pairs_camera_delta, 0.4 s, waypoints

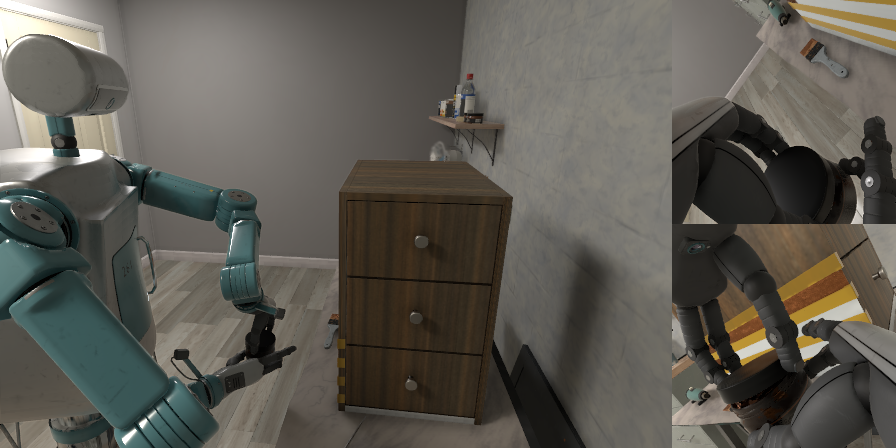R -188 305 903, 6 -8 100, 99 -9 -6, 83, tips 16 18 125, 27 140 102, 3 93 126. L -175 267 896, -13 94 31, -18 29 -94, 63, tips 15 -8 125, 21 -86 125, 4 -86 125. Camera 667, 0 -95 -30

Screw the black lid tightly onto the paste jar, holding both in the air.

R: position x=+0 y=+0 z=+0 grip=-15 thumb thumb_x=-1 thumb_y=+28 thumb_z=-7 index index_x=+0 index_y=+0 index_z=+0 middle middle_x=+2 middle_y=-28 middle_z=-5 | L: position x=-4 y=+4 z=+1 rotation rx=-0.5 ry=+1.8 rz=-5.7 grip=-15 thumb thumb_x=+3 thumb_y=-41 thumb_z=-9 index index_x=-1 index_y=+29 index_z=-5 middle middle_x=+1 middle_y=+16 middle_z=-3
